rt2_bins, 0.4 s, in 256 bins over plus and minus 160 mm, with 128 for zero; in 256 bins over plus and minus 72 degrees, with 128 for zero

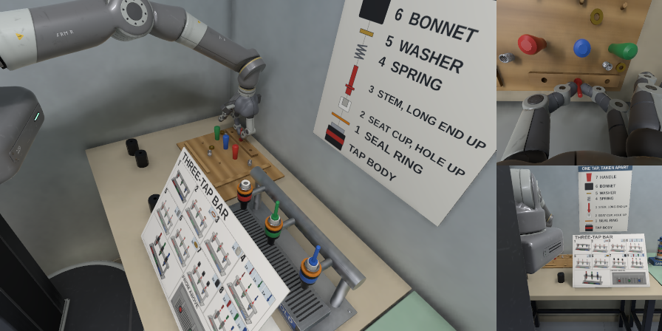R 718 340 62, -3 9 -100, -34 94 10, 3, tips 0 -15 175, 30 109 170, 0 12 177, -30 114 165. Camera 473 -584 703, 22 73 -65, 97 -24 6

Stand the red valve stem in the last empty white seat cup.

0 128 128 138 128 128 128 255 128 128 128 128 127 129 128 128 128 128 120 133
